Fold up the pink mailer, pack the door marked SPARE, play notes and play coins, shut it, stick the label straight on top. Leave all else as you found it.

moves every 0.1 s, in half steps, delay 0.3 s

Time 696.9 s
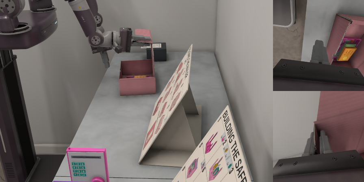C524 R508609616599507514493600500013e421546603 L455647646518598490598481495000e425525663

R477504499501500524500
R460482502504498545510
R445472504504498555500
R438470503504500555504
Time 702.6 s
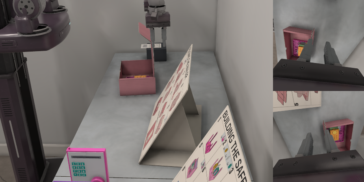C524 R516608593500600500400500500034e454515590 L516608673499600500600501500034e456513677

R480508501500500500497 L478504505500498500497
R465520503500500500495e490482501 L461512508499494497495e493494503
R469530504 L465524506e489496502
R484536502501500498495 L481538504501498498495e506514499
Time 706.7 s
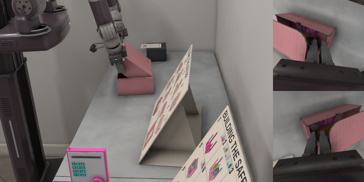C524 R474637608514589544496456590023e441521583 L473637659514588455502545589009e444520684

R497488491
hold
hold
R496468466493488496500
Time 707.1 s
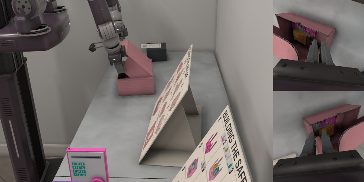C524 R473635604513588545496455589021e441519581 L474637659514588455503545589011e444520685

R493438438488476490511 L498498499
R499434458479458484500
R505442496472444481512
R512446518467438478500
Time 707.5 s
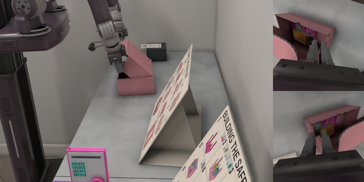C524 R473630599513589543490458590023e437513578 L474637659514588455503545589011e444520684

R513446523467436478508
R510454535472432484500
R505464551479430488503 L498500499
R500480569486430496500
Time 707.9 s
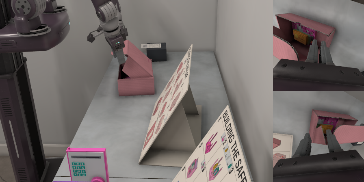C524 R475618598512595529449481584052e431502585 L474637659514588455503545589011e444520684

R496490586491428503500
R495496595491428506500
R494500597494430506500
R493512594499448509500
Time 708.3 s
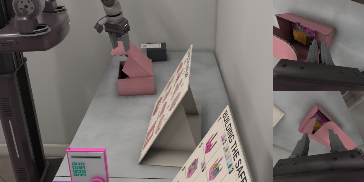C524 R476612610506598520413495548055e432500594 L474637659514588455503545589011e444520684

R494524592502468511503
R497532589502480511500
R498534580505486511500 L498500499500500500510
R499530549508492510500 L499502504
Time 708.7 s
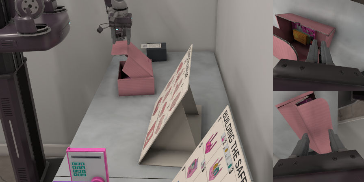C524 R475613630492599515401491506055e438505606 L474637659514588455503545589011e444520684

R498526518509496511500 L498500511
R498520503509498511500 L494480527
R497512501508500510500 L493458543500500500491
L505460558502500501500
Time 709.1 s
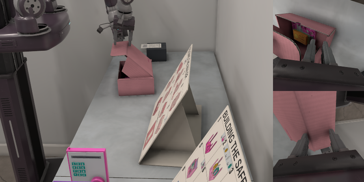C524 R475621644481597517402482495058e444513613 L474637661514588455503545589021e444520685

L521478559503502507486
L554500538501504513500
L582516513502504518479
L580532491503504517500
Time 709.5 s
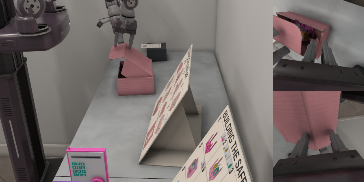C524 R475622644477595520403478494058e446515612 L474631670514588455503545589021e444514693

L559540476502502511500
L530546465
L510546459
L498530470501500498500
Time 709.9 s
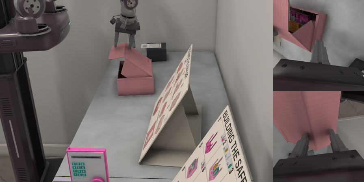C524 R475622644477595520403478495058e446515612 L490636672501590456500544590000e457524692

hold
hold
hold
Re509494504 L500508493
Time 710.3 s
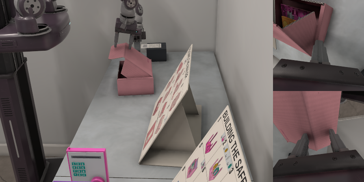C524 R475622644477595520403478495058e446515612 L492644666500590456499544590000e460530688

L500516488
R498500499 L501516491
R497502498498502499500 L498512496
R494500498498502496500 L498508499
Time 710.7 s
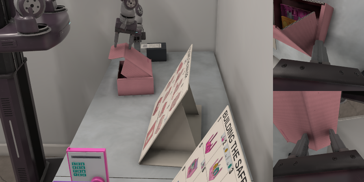C524 R475622644477595520403478495058e447514613 L492645665500590456500544590000e462531688

R494500498496502495500 L498510499
R498502499495502489500
R499504497491502485500
R499506497488504482500
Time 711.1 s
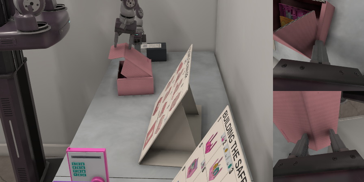C524 R475622644479596519402480496058e446514613 L492647665500590456500544590000e462533688

R499508497487504480509
R503516499490502479500
R508522498492502480512
R514526500495502482500
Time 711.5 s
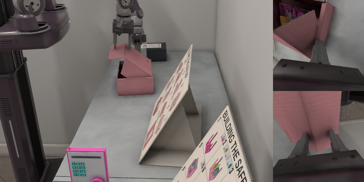C524 R475624644491599512400491499058e442511616 L492647665500590456499544590000e462533688

R519532500499502483500
R522532500499500483500 L497510498
R523528498499500483500
R523524498500500488500
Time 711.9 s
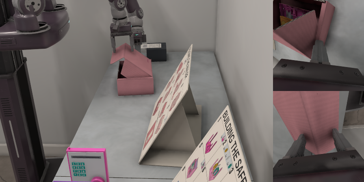C524 R477629644506600507400505501075e442514619 L492647665500590456499544590000e462533688

R520522499
R516512498
hold
hold
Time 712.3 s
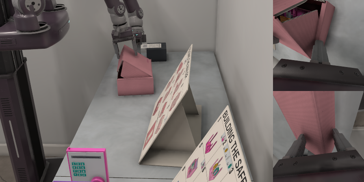C524 R481635644514599507401514501075e444519620 L492647665500590456499544590000e462533688

hold
R508502498503500499509
R514506497504500501500
R508514496
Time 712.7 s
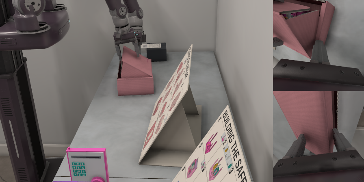C524 R482636644515599507401515501075e444519620 L492647665500590456499544590000e462533688

R499520497500500500500
R494524498
R491522499500500500510
R472508499498500503500
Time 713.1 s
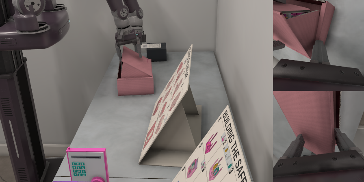C524 R484638643514599509401513502085e446522620 L492647665500590456499544590000e462533688

R457490500496498507500
R457496500494498513500
R471510500494498513500
R481522500496500509500
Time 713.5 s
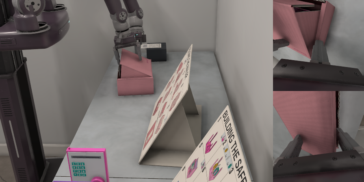C524 R481640643513599507401513502094e445521621 L492647665500590456499544590000e462533688

R484526499
R487526498
R489526498
R491522499
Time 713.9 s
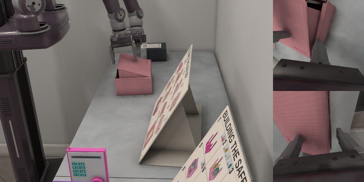C524 R476642644508600504400508501094e445524623 L492647665500590456499544590000e462533688

R494516498
R494510498
R497506498
hold
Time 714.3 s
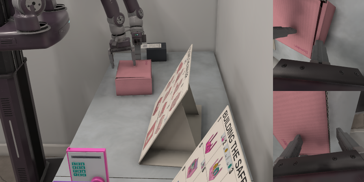C524 R475647644508600504400508501094e446527624 L492647665500590456499544590000e462533688

hold
R501474498496500509500
R509448494493502514479 L498506499
R527448470493510510500 L496492502
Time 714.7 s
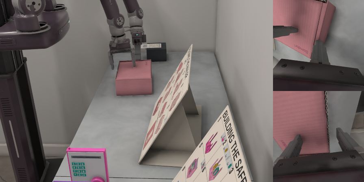C524 R475648644508600504400508501094e446527624 L492647665500590456499544590000e462533688

R541466441497518505460 L494472506506500499515
R548472426499522502500 L484446513526500500500
R548474424500522500479 L473428518548500500524
R546474423500524500500 L470420521558502500500
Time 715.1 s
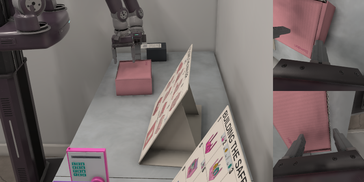C524 R479640639501600500400501505059e448522619 L492646665500590456499544590000e461530688

R547474425500524500479 L472422520558502500500
R548476426498522499500 L486448515539500499500
R548478431498522499500
R531484456498514499500
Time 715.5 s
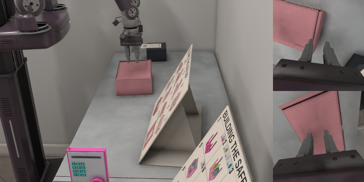C524 R489634624500600500403500522017e453519608 L487631670500599488500512599030e454510677

R511492483498506499500
hold
L496496499
hold
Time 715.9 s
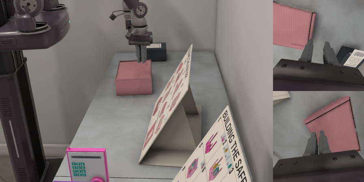C524 R498631612500600500406500534011e455519602 L487627671500600499500501600030e453508675

hold
B497499500
B486494500
B472487500
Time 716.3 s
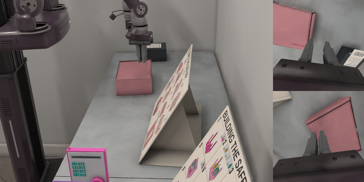C524 R498630612501600500406501535011e455518602 L486626671500600500500500600030e453508675

B460482501
B456480501
L492496497501500498500 B461483500
B472488500
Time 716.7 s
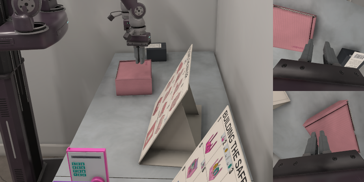C524 R491631609500600499406500535011e444518597 L479627668499600499500501600030e442507670

B488494500
hold
hold
hold
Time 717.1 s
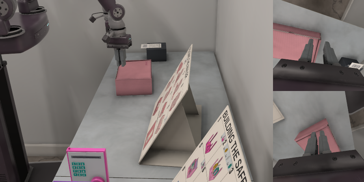C524 R473630601501600500406501534011e432519592 L462626660501600500500500600030e430508664

hold
hold
hold
hold
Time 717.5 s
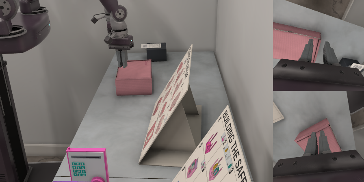C524 R476631602500600500406500534011e432518592 L464627661500600500500500600030e430507664

hold
hold
R526498512503502495503 L539514535500510481500
R556500525504502491497 L581530570503520463500
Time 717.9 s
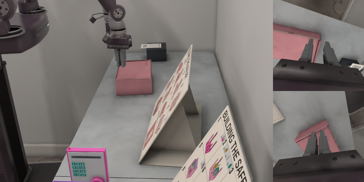C524 R475631602501600500406501534011e432519592 L464627661500600500500500600030e430508664

R570504532505502489500 L594534593507522457500
R568504531505504489495 L588526599511520457500
R552502522504504491500 L563514582511514464500
R533498515504502493500 L536506562512510474500
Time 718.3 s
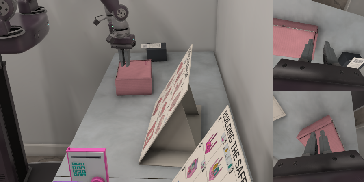C524 R483631605505600502407504535005e436523593 L475631670517599500509498600030e434513672

R527498510504500493500 L524502554512508479500
R525500509503500495500 L524502551513506480500
R525500509502502494500 L524506551512506482500
R514498507 L523504553514506483500
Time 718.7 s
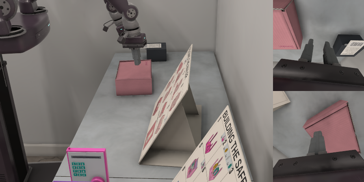C524 R494632610510599504408507538000e438528594 L487635686538592504518488598030e435519680

R503498502501500498500 L517502554517506482500
L511500555517506482500
R497498498 L513500554515506484500
L513500556517506482500
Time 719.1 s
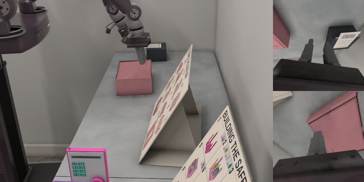C524 R498632612513599505408510538000e439530595 L493636697550586510520477595030e435523686

L508500568525506480500
L506498578530506479500
L503496579532510480500
L503496564538524479500
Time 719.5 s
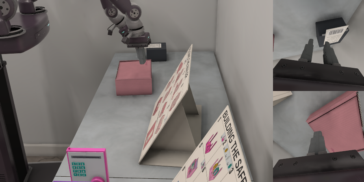C524 R498632612513599506408510538000e439530595 L496637709561577518521463590030e435528692

L504494545543536478500
L501492532543540478500
L495492523544542476500
L487492513545542475500
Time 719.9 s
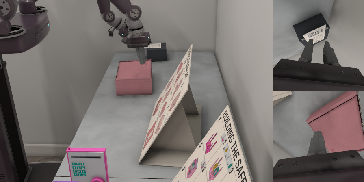C524 R498632612513599506408510538000e439530595 L497636725575561526525438574030e433536701

L481490504545540472500
L471488493544540469500
L462486485544538466500
L454488479540536464500
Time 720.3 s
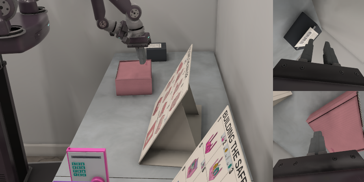C524 R498632612513599506408510538000e439530595 L496635729590540517531414541030e428546711

L453498476534532467500
L472532484519518479500
Re502500501 L496564492505506492500e410618422
L513568494
